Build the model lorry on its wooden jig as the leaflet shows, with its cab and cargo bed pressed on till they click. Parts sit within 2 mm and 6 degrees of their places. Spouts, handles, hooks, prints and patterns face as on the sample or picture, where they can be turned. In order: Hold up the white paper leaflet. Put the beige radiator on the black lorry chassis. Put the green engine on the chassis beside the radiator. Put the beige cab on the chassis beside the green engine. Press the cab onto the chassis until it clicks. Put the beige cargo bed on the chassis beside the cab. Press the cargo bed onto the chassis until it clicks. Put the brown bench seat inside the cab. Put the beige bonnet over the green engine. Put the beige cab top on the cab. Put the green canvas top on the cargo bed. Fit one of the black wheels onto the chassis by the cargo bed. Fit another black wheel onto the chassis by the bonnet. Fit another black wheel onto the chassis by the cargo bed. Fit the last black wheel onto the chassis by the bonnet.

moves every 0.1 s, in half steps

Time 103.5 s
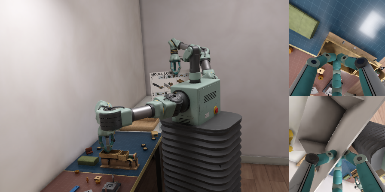C513 R556574766501597474503474403000t500492646i505505646m495505646e607539738 L440647585500600500571500571001t500509647i508496648m494496648e461582517

L501526496t500497499i496502498m504503498
L501530496t500495497i493504496m507504496
L501532496t500495497i493504496
L503530499
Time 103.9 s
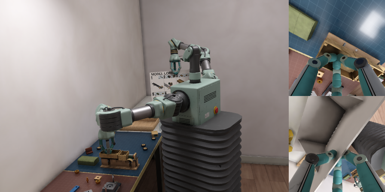C513 R556574766501597474503474403000t500492646i505505646m495505646e607539738 L440652585500600500571500571000t500508647i507496647m495497647e461583518

L501530498t500495498
R501494496 L503534499t500491496i489506494m511506494
L501538496t500483490i479512485m522513485
L501542496t500475484i470518474m530518474
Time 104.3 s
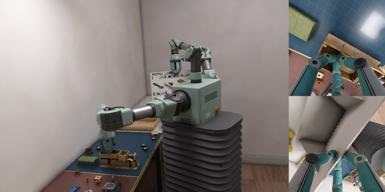C513 R557574766501597474503474403000t500492646i505505646m495505646e607539738 L440652585498600501571501571000t500506646i506496646m496496646e461583518

Lm530518474
L500538494
L499526491
L499514491
